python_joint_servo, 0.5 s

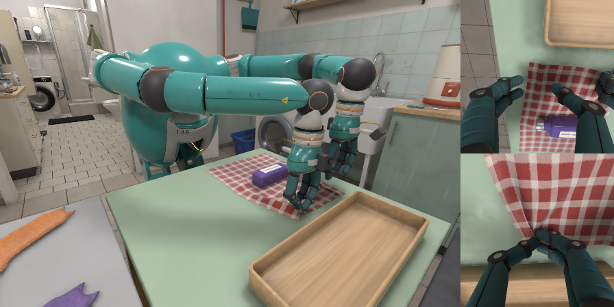R joints 109 22 -70 48 82 -89 -41, 625 5 825, 1 0 -100, 0 100 0, 0, tips 0 -5 143, 12 7 145, -12 6 145. L joints 109 49 -78 69 -86 87 -46, 622 156 863, 0 -1 -100, -1 -100 1, 44, tips 0 31 146, 12 -30 146, -12 -30 147. Torso joints 396. Base. Camera 862 -375 1118, -74 56 -38, 61 80 1
right.servo_j([1.896, 0.381, -1.217, 0.838, 1.438, -1.545, -0.723])
right.gripper.move(0.000)
right.move_thumb(0.000, -0.005, 0.143)
right.move_index(0.012, 0.007, 0.145)
right.move_middle(-0.012, 0.006, 0.145)
left.servo_j([1.909, 0.852, -1.353, 1.202, -1.493, 1.517, -0.810])
left.gripper.move(0.044)
left.move_thumb(0.000, 0.031, 0.146)
left.move_index(0.012, -0.030, 0.146)
left.move_middle(-0.012, -0.030, 0.147)
torso.move(0.396)
base.move(0.000, 0.000, 0.000)

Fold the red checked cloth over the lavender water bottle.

right.servo_j([1.893, 0.359, -1.219, 0.788, 1.431, -1.529, -0.753])
right.move_thumb(0.000, 0.007, 0.136)
right.move_index(0.012, -0.004, 0.140)
right.move_middle(-0.012, -0.004, 0.140)
left.servo_j([1.906, 0.838, -1.355, 1.168, -1.498, 1.511, -0.832])
left.gripper.move(0.043)
left.move_thumb(0.000, 0.029, 0.146)
left.move_index(0.012, -0.029, 0.146)
left.move_middle(-0.012, -0.029, 0.147)
